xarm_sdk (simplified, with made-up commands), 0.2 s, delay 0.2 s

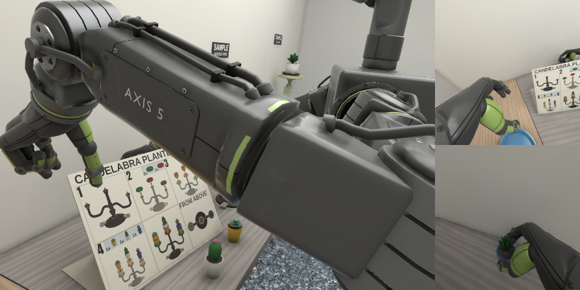R 663 -161 92, 9 52 -85, 99 -15 1, 38, tips 15 18 124, 24 72 126, 6 72 125, -10 41 57, -22 41 52. L 437 368 360, -4 -38 -93, -100 9 0, 62, tips 15 -8 124, 24 -86 126, 6 -85 126, -10 -40 66, -22 -39 60. Base. Camera 147 725 545, 23 -93 -29, -96 -27 9
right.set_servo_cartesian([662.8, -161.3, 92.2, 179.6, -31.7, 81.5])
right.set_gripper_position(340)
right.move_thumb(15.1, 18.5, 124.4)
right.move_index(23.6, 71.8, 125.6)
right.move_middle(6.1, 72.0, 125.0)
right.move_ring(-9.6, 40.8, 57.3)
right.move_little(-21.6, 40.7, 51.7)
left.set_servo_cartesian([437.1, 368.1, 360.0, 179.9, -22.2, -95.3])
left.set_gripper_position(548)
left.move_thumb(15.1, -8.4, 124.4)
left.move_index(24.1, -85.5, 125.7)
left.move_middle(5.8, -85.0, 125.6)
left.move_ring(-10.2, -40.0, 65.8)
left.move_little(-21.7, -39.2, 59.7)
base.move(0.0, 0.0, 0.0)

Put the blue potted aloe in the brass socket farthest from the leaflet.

right.set_servo_cartesian([634.2, -228.5, 164.8, 179.9, -32.0, 78.3])
right.set_gripper_position(207)
right.move_thumb(16.2, 33.5, 121.8)
right.move_index(22.7, 64.0, 124.0)
right.move_middle(6.0, 64.4, 122.9)
right.move_ring(-10.2, 43.5, 55.7)
right.move_little(-21.3, 40.8, 51.5)
left.set_servo_cartesian([436.6, 367.5, 360.2, 179.9, -22.2, -95.3])
left.move_thumb(15.3, -8.1, 124.4)
left.move_index(24.0, -85.7, 125.7)
left.move_middle(5.8, -85.2, 125.6)
left.move_ring(-10.3, -39.9, 65.8)
left.move_little(-21.2, -39.1, 59.1)
base.move(-0.1, -0.3, 0.0)
